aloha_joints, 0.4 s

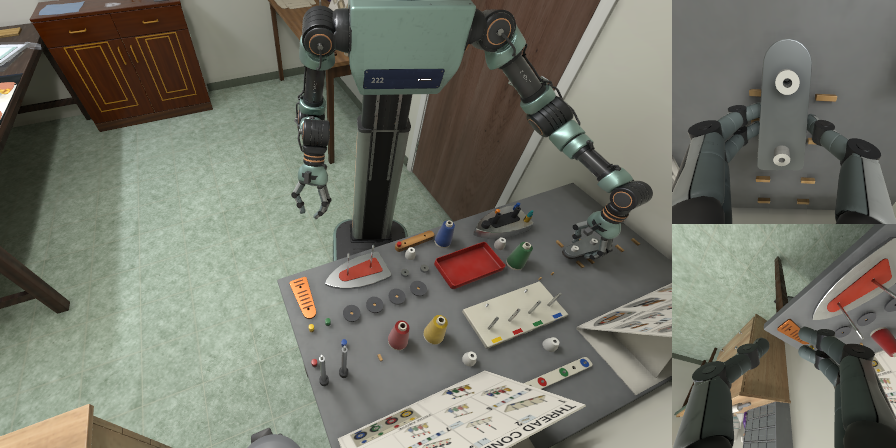R joints -15 8 138 0 -100 -64, 391 -277 188, 39 -11 -91, 36 93 5, 32, tips 0 -25 145, 12 24 147, -12 24 147. L joints 17 44 54 42 -80 -4, 439 608 48, 0 0 -100, -94 -35 0, 42, tips 0 30 145, 12 -29 146, -12 -31 147. Torso joints 824. Base. Camera 1090 -206 942, -65 1 -76, 2 100 0
[0.296, 0.767, 0.934, 0.739, -1.394, -0.073, 0.34, 0.000, 0.030, 0.145, 0.012, -0.029, 0.146, -0.012, -0.031, 0.147, -0.265, 0.146, 2.409, 0.008, -1.742, -1.117, 0.26, 0.000, -0.025, 0.145, 0.012, 0.024, 0.147, -0.012, 0.024, 0.147, 0.824, 0.000, 0.000, 0.000]

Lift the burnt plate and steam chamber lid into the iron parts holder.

[0.087, 0.848, 1.079, 0.876, -1.332, -0.013, 0.22, 0.000, -0.001, 0.132, 0.012, -0.005, 0.139, -0.012, -0.003, 0.138, -0.266, 0.151, 2.408, 0.012, -1.741, -1.114, 0.26, 0.000, -0.026, 0.145, 0.012, 0.024, 0.147, -0.012, 0.024, 0.147, 0.824, 0.000, 0.000, 0.000]
